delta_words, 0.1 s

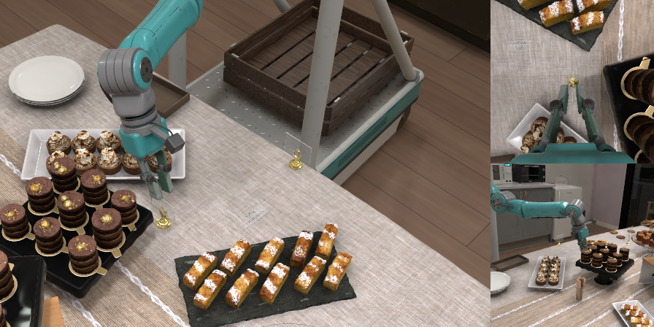R -102 985 926, 24 94 -24, -70 0 -72, 14. Camera 1828, 4 70 71, 100 -5 0

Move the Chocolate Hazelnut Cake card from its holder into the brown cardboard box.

R left 3 down 12
